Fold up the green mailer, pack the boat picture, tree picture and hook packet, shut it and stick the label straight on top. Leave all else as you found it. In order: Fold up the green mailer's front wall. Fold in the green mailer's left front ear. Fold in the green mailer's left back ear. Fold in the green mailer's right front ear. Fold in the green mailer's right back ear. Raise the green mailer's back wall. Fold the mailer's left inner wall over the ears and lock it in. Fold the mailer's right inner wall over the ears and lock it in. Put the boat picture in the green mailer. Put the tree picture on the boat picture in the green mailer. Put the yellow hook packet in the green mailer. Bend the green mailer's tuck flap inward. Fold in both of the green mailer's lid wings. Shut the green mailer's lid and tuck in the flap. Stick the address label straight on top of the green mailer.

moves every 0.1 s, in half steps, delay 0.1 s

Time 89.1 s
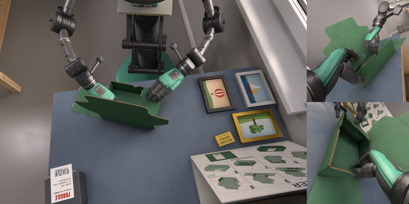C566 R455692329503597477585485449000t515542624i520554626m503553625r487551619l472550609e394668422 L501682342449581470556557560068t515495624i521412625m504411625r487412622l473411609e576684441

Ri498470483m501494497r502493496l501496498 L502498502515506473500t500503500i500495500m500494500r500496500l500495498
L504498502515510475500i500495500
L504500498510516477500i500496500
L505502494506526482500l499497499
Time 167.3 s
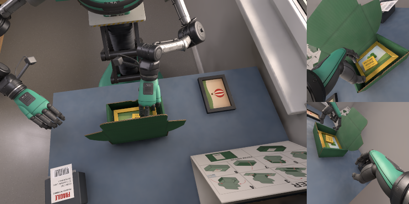C566 R414663308527594480576466445029t515525624i521569625m504569625r488570621l472572609e339642400 L493670321500600500501500600060t515495625i522409626m505431619r490460566l478461559e542663403

Li496492498
hold
Lm500500494
hold
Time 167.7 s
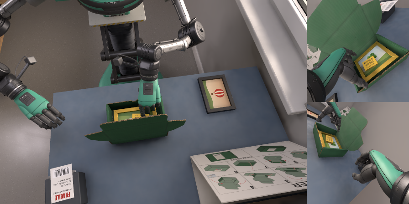C566 R414663308528594480576466445029t515525624i521569625m504569625r488570621l472572609e339642400 L493670321500600500501500600072t515512623i515394623m506457579r490460566l478461559e542663403

Rt500499500i499502500
Rt500491502i499511502m500491494r500495498l500499500
Rt500478502i497524502m501478478r501479485l503486496
Rt500469499i495531498m502477462r502472467l506470480
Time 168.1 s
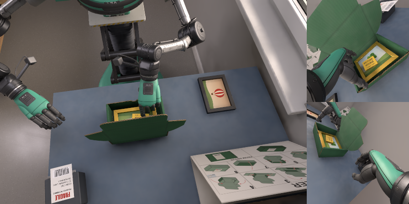C566 R414663308528594480576466445032t515522625i521572626m504567624r488569621l472571609e339642400 L493670321500600500501500600072t515512623i515394624m506456575r490460566l478461559e542663403

Rt500473497i495524496m501487462r502477454l506470462
Rt501483497m501497475r501492462l502484459
Rm501499490r501499482l501497473
Rm500499494r500500495l500501488
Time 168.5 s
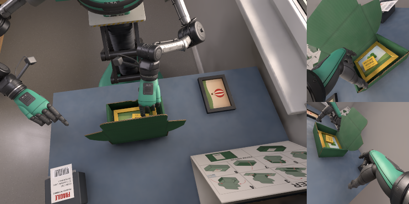C566 R414663308528594480576466445070t515490624i515604624m506545580r490539574l478538572e339642400 L493670321500600500501500600072t515512623i515394624m506456575r490460566l478461559e542663403

Rt500499500m500499496r500500498l500500496
R515486508494500501500t500510501i500495501r500501497 L516500504499502508500t500490502i500505502
R544462523484498502500t500516502i500490502 L545500511496502522500t500484502i500511502
R569440537473494505500t500513501i500488501 L571500515490500535500t500485501i500511501
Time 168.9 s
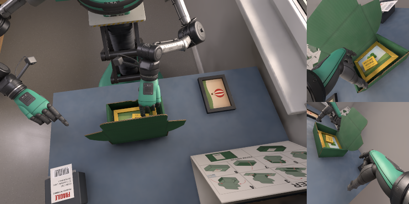C566 R415662308527594479576465445070t515489623i515604624m506544574r490540567l478539560e339641400 L493670322498600500501500600070t515510623i515395624m506456575r490460566l478461559e542663404

R578432542471494507500t500508500i500487500 L580500520490500539500t500489500i500512500
R578432540471494507500t500504500i500489500 L578500520490502539500t500491500i500511500
R577434538471494505500t500501498i500488500 L575502518490502539500t500488500i500512500
R575436536472494503500t500501498i500488500e519500472 L575504518490502539500t500488500i500512500
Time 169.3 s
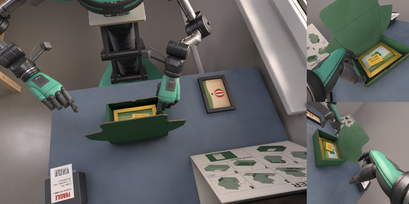C566 R429650315524589462580460455046t516505626i515587625m506543574r490540566l478539560e339640398 L507670325474596494502506600044t515493625i515411625m506456575r490460566l478461559e552668418

R573438530474496501500t500507500i500488500 L577504518492500539500t500490500i500511500
R573438517478502496500t500512500i500490500 L577502518492500539500t500491500i499511500
R568440501485506486500t500511500i500495500 L575502518490500539500t500500499i500503499m500500499
R562442484492512479500t500510500i500496500 L573498515492500539500t501494499i501508499m500500498r500499498l501500499
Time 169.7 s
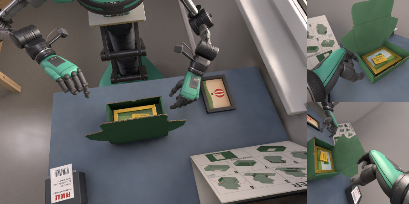C566 R444637320524582447581453464033t515510625i515573626m506543574r490540566l478539560e344641391 L520669328449585489500513599024t515480625i515426626m506457575r490460566l478461559e557672432

R558444468499516472500t500510500 L569488509494500540500t500498500i500503500m501500500r500499500l501500500
R558444460501518468500t500508499i501488498m500500499r500500499l501501499 L566470501498500540500t500497500
R557446458503518466500t500501500i500499500m500500501r500499500l501500500 L561450490500498538500t500492499i500507499m500500498r500500499l500500498
R556444460501520466500t500502499i500499499m500500501r500499500 L558430482504494539500t500499500i500502500m499500500r500500501l500500501
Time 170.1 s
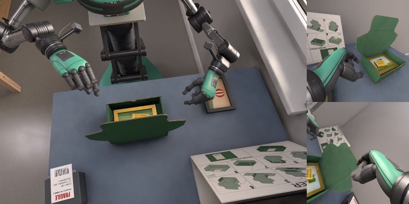C566 R455626316531576443570441459020t515522625i515570626m506543574r490540566l478539560e357646381 L532667330430570486497517598018t515476624i516431625m506457573r490459565l479461559e556674437

R554446459501520466500t499501500i499505501r500500501 L555418475506494537500t500501500i500499500l500500501
R552454461503522470500r500501500 L551414473506494537500m500500502
R548468463504522476500 L549416473506492537500
R541482468506524484500 L537436470506490537500
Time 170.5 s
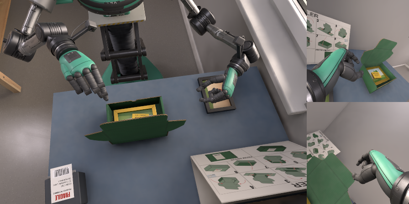C566 R468614306541569440547428449017t515524624i515568626m506543575r490540566l479539560e372649373 L544650325413547485489512599016t515475624i516432625m506457574r490459566l479461560e558669429

R537494474507524493500 L519462468507484533500
R532504477510524499500 L496496463507478531500
R528514479512526503500 L478524462507472527500
R526516481512526505500 L464544458508470525500
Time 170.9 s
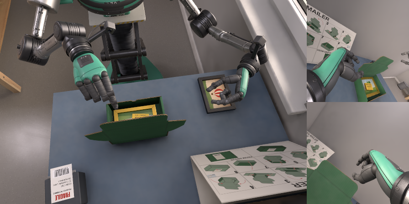C566 R476613301536570438533428438017t515525624i515569626m506543575r490540566l479539560e386649369 L548640319406526477477503597017t515476624i515431625m506457574r490459566l479461560e557667423

R526520481511526507500 L458552458508468525500
R524520480511526507500 L454556455508468525500
R524522480513526507500 L454558457508466523500
R520518486509520507500 L461544466504474519500
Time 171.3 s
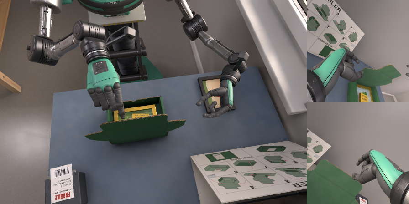C566 R480616297524575439525434429017t515525624i515569626m506543575r490540566l479539560e398646367 L542648310409513461460494592017t515476624i515431625m506457574r490459566l479461560e548676426

R511508493506510505500 L480522484501486510500
L494504495
hold
hold
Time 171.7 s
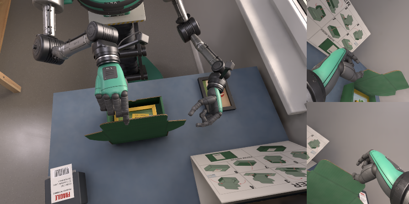C566 R483619294514580441519440422017t515525624i515569626m506543575r490540566l479539560e404643366 L536655304414505449448487585017t515476624i515431625m506457574r490459566l479461560e543681428

R500522502t500502500i500496500
R500544502t500504500i500494500e485520507
R500558504t500504500
R500550502t500504500i500494499
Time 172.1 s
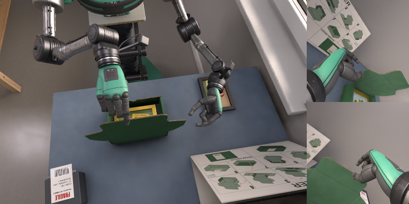C566 R483623295514580441519440422013t515526624i515566626m506543575r490540566l479539560e402646367 L536655304414505449448487585017t515476624i515431625m506457574r490459566l479461560e543680428

R502536504t500504500i500494500
R500518502i500494500
Rt500504500i501495500
R498500502t500504500i501494500
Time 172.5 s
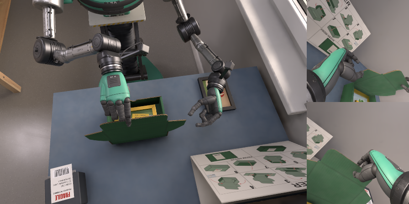C566 R483631295514580441519440423005t515531624i516559626m506543575r490540566l479539560e400650368 L536655304414505449449487585017t515476624i515431625m506457574r490459566l479461560e543680428

R498498504t500504500i501494500
Rt500504500i500499499
R499500506498500500500t501516494i503482492m500500498r500500499l500501499
R499502510494500499500t504532485i507467481m500500497r500500497l500500497
